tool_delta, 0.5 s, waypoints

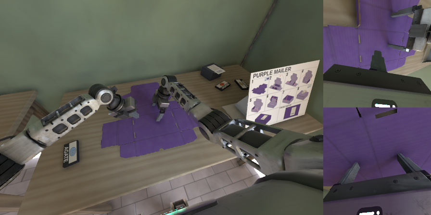R -34 533 441, -33 94 -9, 25 0 -97, 110. L -123 453 349, 38 89 26, 91 -41 5, 0. Base. Head -15 49. Camera 1330, 0 75 66, 100 0 0

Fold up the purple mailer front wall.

R502502511500500500501 L402534503512469588500 B500500500
